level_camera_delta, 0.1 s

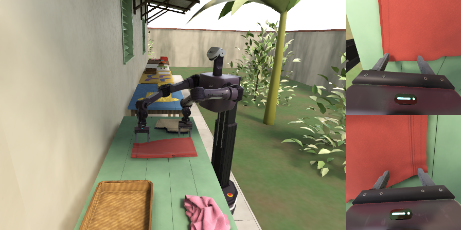R -215 781 1494, 1 99 -16, -100 0 -7, 79. L 123 783 1622, 0 100 -1, -100 0 -6, 79. Base. Camera 1625, 1 35 94, 100 -3 0

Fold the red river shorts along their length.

R509487504501500500498 L499487498500501500497 B500500500
